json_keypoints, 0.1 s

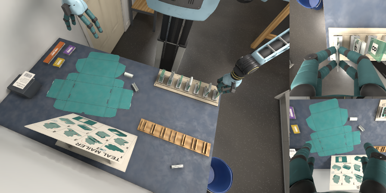R 333 -340 410, 0 0 -100, 0 100 0, 112, tips 19 -66 131, 19 66 131, -19 66 131, -19 -66 131. L 202 377 119, 0 0 -100, 0 -100 0, 2, tips 19 8 130, 19 -10 131, -19 -9 130, -19 10 130. Base. Camera 736 78 830, -41 -14 -90, -35 94 2
{"right": {"points": [332.7, -340.0, 530.2, 332.5, -405.8, 410.2, 332.5, -274.1, 410.2], "thumb": [18.6, -65.9, 131.1], "index": [18.6, 65.8, 131.2], "middle": [-18.6, 65.7, 131.2], "ring": [-18.6, -65.7, 131.2]}, "left": {"points": [201.5, 377.7, 238.6, 201.6, 366.5, 118.6, 201.7, 388.4, 118.6], "thumb": [18.7, 8.0, 130.0], "index": [18.6, -10.1, 131.1], "middle": [-18.6, -8.6, 130.4], "ring": [-18.6, 9.7, 130.0]}, "base": [0.0, 0.0, 0.000]}

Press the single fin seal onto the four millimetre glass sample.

{"right": {"points": [333.2, -339.8, 530.1, 332.9, -405.6, 410.1, 332.9, -273.9, 410.2], "index": [18.6, 65.7, 131.2]}, "left": {"points": [201.9, 374.9, 230.3, 201.9, 366.7, 110.2, 202.8, 386.7, 110.5], "thumb": [18.6, -16.9, 115.0], "index": [18.6, 28.2, 102.2], "middle": [-18.6, 27.4, 103.5], "ring": [-18.6, -26.0, 104.2]}}
